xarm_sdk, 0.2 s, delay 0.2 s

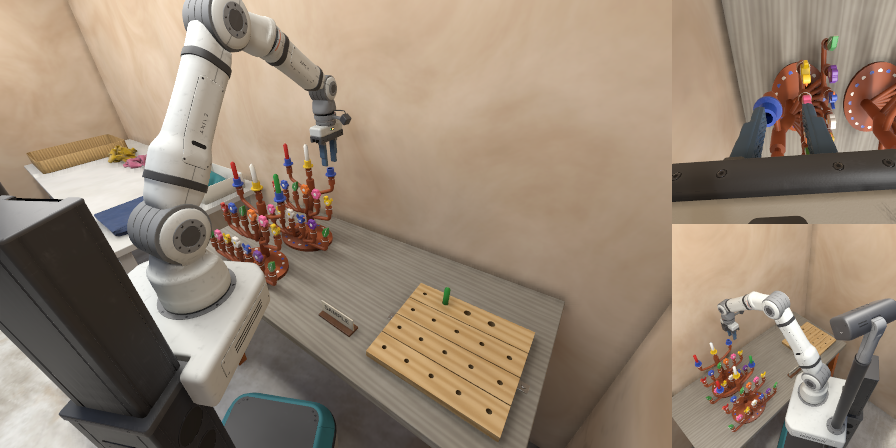R 593 -193 317, 1 0 -100, -89 46 -1, 36. Base. Camera -350 -426 667, 82 20 -53, 19 -98 -8
arm.set_servo_cartesian([592.7, -192.6, 317.4, -179.5, 0.3, -117.5])
arm.set_gripper_position(279)
base.move(0.0, 0.0, 0.0)

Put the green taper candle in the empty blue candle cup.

arm.set_servo_cartesian([535.1, -265.6, 278.7, -179.5, 0.0, -117.5])
base.move(-0.1, 0.0, 0.0)
